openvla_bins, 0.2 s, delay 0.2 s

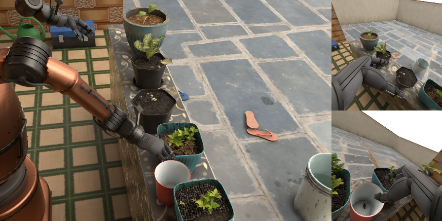R -1 143 1119, 39 56 73, 77 24 -59, 30, tips 12 10 105, 12 69 106, 6 36 62, -8 34 55. L -288 -273 1253, 69 70 17, -23 43 -87, 81, tips 13 10 103, 18 -89 104, 3 -89 105, -11 -90 102. Camera 1046, 7 -77 -64

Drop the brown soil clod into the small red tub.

126 124 125 128 128 128 116 128 128 128 128 128 128 128 128 128 128 128 128 128 128 128 128 128 128 255 128 128 128 128 128 128 128 128 128 128 128 128
